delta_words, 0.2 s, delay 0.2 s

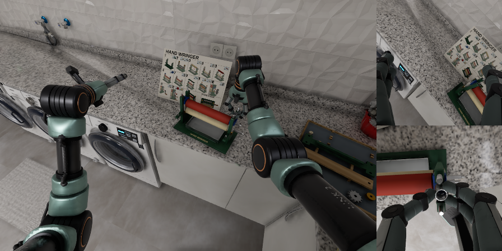R 208 543 548, 5 100 7, 84 0 -55, 11, tips 0 -14 145, 12 13 146, -12 15 146. L -287 372 500, -7 49 87, 87 -40 29, 126, tips 0 75 145, 12 -74 147, -12 -74 147. Base. Head 0 49. Camera 757, 0 75 66, 100 0 0

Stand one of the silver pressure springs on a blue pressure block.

R right 0 open 3t500498501i500502500m500502500 L right 0 B500500500 E499500
